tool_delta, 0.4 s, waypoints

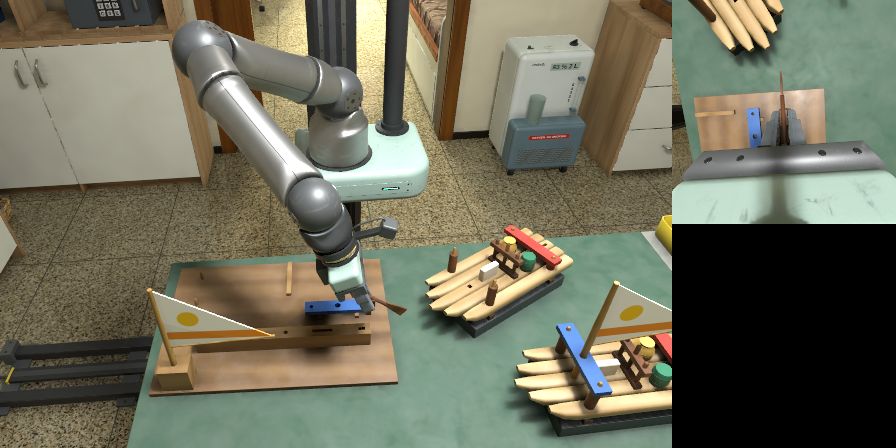R 33 667 594, 34 94 1, 6 -1 -100, 11. Camera 780, -2 64 77, 100 3 0

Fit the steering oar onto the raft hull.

R652480484507500482489
